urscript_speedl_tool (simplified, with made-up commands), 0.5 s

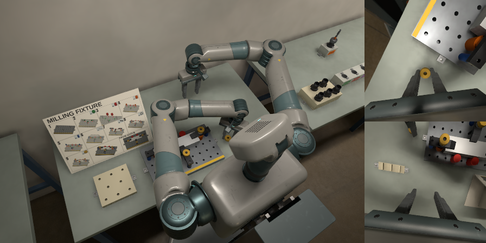R 80 979 819, 0 100 0, -89 0 -46, 60. L 284 1121 640, 0 100 0, -91 0 40, 33. Base. Camera 1136, 3 83 55, 100 -4 0

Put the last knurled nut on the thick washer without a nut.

right: speedl(in_tool([0.000, 0.000, 0.000, 0.00, 0.00, 0.00]), a=5)
right: rq_move(136)
left: speedl(in_tool([0.037, 0.040, -0.179, -0.01, 0.00, -0.43]), a=5)
left: rq_move(253)
set_base([0.000, 0.000, 0.000])
